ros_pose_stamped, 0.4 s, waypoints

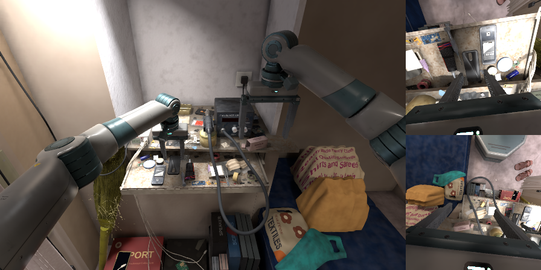R 693 -205 241, 0 0 -100, 0 100 0, 128. L 831 106 44, 16 1 -99, -1 100 1, 61. Camera 146 -3 600, 84 -2 -55, -2 -100 0
right_pose: {position: {x: 0.6932, y: -0.2053, z: 0.2409}, orientation: {x: 0.000, y: -1.000, z: 0.000, w: 0.001}}
right_gripper: {position: 0.1280}
left_pose: {position: {x: 0.8312, y: 0.1059, z: 0.0436}, orientation: {x: -0.005, y: 0.997, z: 0.004, w: 0.083}}
left_gripper: {position: 0.0605}

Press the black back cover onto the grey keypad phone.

right_pose: {position: {x: 0.6928, y: -0.2040, z: 0.2416}, orientation: {x: 0.000, y: -1.000, z: 0.001, w: 0.001}}
left_pose: {position: {x: 0.8323, y: 0.1048, z: 0.0430}, orientation: {x: -0.001, y: 0.996, z: 0.003, w: 0.087}}
